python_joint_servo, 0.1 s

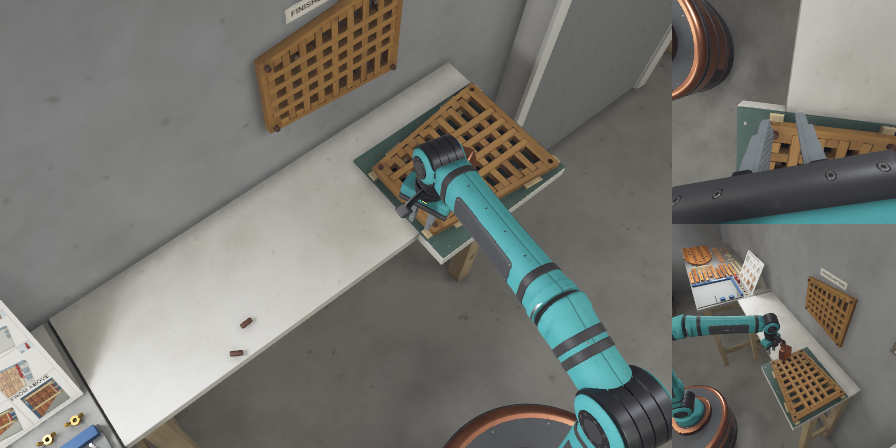R joints 19 2 99 4 80 57, 642 -180 92, 1 8 -100, 97 23 2, 28. Camera 268 433 1419, 33 -32 -89, -70 -71 -1
arm.servo_j([0.328, 0.028, 1.726, 0.077, 1.404, 0.998])
arm.gripper.move(0.028)

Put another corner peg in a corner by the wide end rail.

arm.servo_j([0.293, 0.032, 1.719, 0.124, 1.412, 0.806])
